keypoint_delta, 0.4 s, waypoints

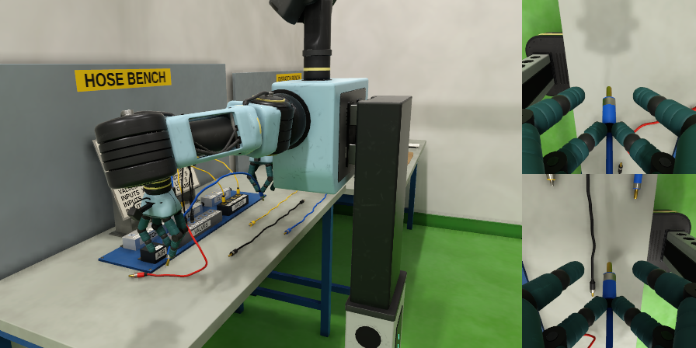R -3 381 1296, -4 100 -7, 90 0 -43, 40, tips 19 -29 131, 19 28 131, -19 10 132, -19 -9 132. L -220 381 848, 4 100 9, -90 0 43, 40, tips 19 28 131, 19 -28 131, -19 -9 132, -19 10 133. Base. Camera 574, -1 25 97, 100 2 0

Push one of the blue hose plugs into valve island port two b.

R499499501504500495496500499i500500500m500483492r500517492 L499499499497499507506499503i500500500m500512495r500485494 B500500500
